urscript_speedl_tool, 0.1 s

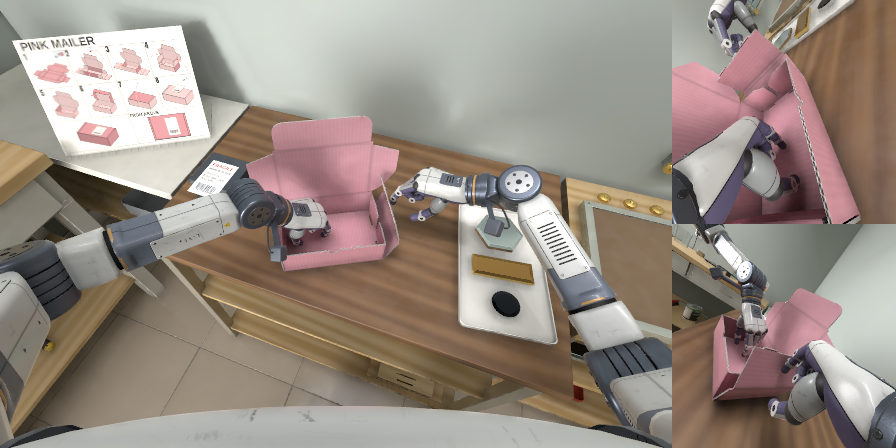R 151 550 436, -47 87 12, -79 -48 38, 27, tips 15 17 124, 15 76 125, 6 44 74, -10 40 66, -21 39 59. L -58 639 417, -3 99 14, -93 2 -37, 28, tips 15 -17 124, 15 -76 126, 6 -44 75, -10 -41 65, -22 -39 60. Base. Head 0 55. Camera 657, 0 81 58, 100 0 0

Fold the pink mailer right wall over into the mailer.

speedl(in_tool([0.044, 0.074, 0.056, -0.23, -0.38, -0.88]), a=5) # right
rq_move(182) # right
set_thumb([0.000, 0.000, 0.000]) # right
set_index([0.000, 0.000, 0.000]) # right
set_middle([0.000, 0.000, 0.000]) # right
set_ring([0.000, 0.000, 0.000]) # right
set_little([0.000, 0.000, 0.000]) # right
speedl(in_tool([0.000, 0.000, 0.000, 0.00, 0.00, 0.00]), a=5) # left
rq_move(221) # left
set_thumb([0.000, 0.000, 0.000]) # left
set_index([0.000, 0.000, 0.000]) # left
set_middle([0.000, 0.000, 0.000]) # left
set_ring([0.000, 0.000, 0.000]) # left
set_little([0.000, 0.000, 0.000]) # left
set_base([0.000, 0.000, 0.00])
set_head([0.00, 0.00])
